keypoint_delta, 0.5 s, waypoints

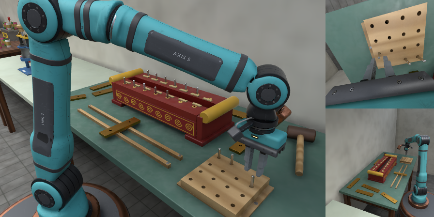R 221 431 525, 0 100 0, -69 0 72, 22. Camera 1280, -1 43 90, 100 3 0

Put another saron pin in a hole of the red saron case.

R500535499500500500500501500
